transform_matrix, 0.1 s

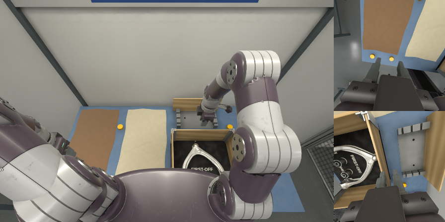R 418 -185 189, -1 0 -100, 100 0 -1, 22. L 216 405 268, 0 0 -100, 0 -100 0, 48. Base. Head 0 56. Camera 12 1 886, 56 0 -83, 0 -100 0
right matrix: 0.004 1.000 -0.009 0.418 1.000 -0.004 0.002 -0.185 0.002 -0.009 -1.000 0.189; gripper: 0.022
left matrix: 1.000 -0.005 -0.003 0.216 -0.005 -1.000 0.001 0.405 -0.003 -0.001 -1.000 0.268; gripper: 0.048
base: 0.000 0.000 0.000
head: 0.000 0.977

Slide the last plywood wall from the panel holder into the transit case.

right matrix: 0.004 1.000 -0.009 0.460 1.000 -0.004 0.002 -0.185 0.002 -0.009 -1.000 0.189
left matrix: 1.000 -0.005 -0.005 0.217 -0.005 -1.000 0.001 0.405 -0.005 -0.001 -1.000 0.268
